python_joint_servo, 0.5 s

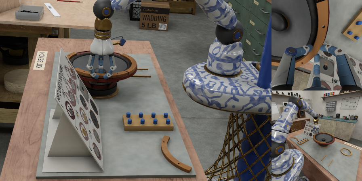R joints -19 39 -6 81 3 61 -77, 580 138 148, 0 -2 -100, 1 100 -2, 23, tips 0 -21 146, 17 9 146, -17 10 146. Torso joints 579. Base. Camera 660 1609 796, -13 -89 -43, -99 11 7
arm.servo_j([-0.338, 0.683, -0.107, 1.408, 0.055, 1.059, -1.338])
arm.gripper.move(0.023)
arm.move_thumb(0.000, -0.021, 0.146)
arm.move_index(0.017, 0.009, 0.146)
arm.move_middle(-0.017, 0.010, 0.146)
torso.move(0.579)
base.move(0.000, 0.000, 0.000)

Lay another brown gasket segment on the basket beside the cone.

arm.servo_j([-0.338, 0.678, -0.105, 1.406, 0.057, 1.069, -1.338])
arm.gripper.move(0.031)
arm.move_thumb(0.000, -0.025, 0.146)
arm.move_index(0.020, 0.011, 0.146)
arm.move_middle(-0.020, 0.011, 0.146)
